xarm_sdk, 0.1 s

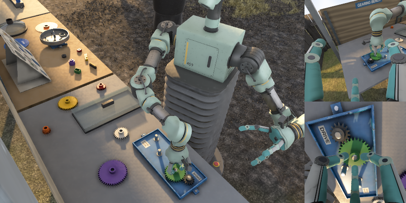R 507 128 58, -1 2 -100, 48 -88 -2, 32, tips 0 -26 146, 20 11 145, -21 11 145. L 407 380 275, 76 -61 -21, -54 -78 30, 142, tips 0 82 147, 71 -41 147, -71 -41 147. Base. Camera 1110 375 1042, -62 -39 -68, -55 84 2
right.set_servo_cartesian([507.4, 127.6, 58.0, -178.9, -0.2, 28.4])
right.set_gripper_position(190)
right.move_thumb(0.0, -25.9, 145.7)
right.move_index(19.5, 11.1, 144.9)
right.move_middle(-20.7, 10.9, 145.1)
left.set_servo_cartesian([407.0, 380.0, 275.0, 125.1, -68.3, 18.4])
left.set_gripper_position(850)
left.move_thumb(0.0, 82.0, 146.6)
left.move_index(71.1, -41.0, 146.5)
left.move_middle(-71.1, -41.0, 146.5)
base.move(0.0, 0.0, 0.0)

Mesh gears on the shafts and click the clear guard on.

right.set_servo_cartesian([495.3, 98.2, 90.6, -178.9, -7.4, 26.6])
right.set_gripper_position(227)
right.move_thumb(0.0, -26.7, 145.7)
right.move_index(23.3, 13.4, 145.9)
right.move_middle(-22.7, 12.5, 145.6)
left.set_servo_cartesian([406.9, 380.0, 274.9, 125.1, -68.3, 18.3])
base.move(0.1, 0.1, 0.0)
